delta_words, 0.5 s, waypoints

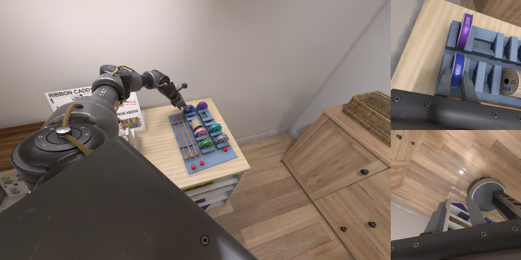R 572 393 -40, 0 100 0, -49 0 -87, 40. L -54 637 719, 49 85 19, 35 1 -94, 18. Base. Head 40 50. Camera 707, 0 77 64, 100 0 0

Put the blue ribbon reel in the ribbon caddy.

R right 0 L up 29 ccw 1 close 7 B500500500 E500500
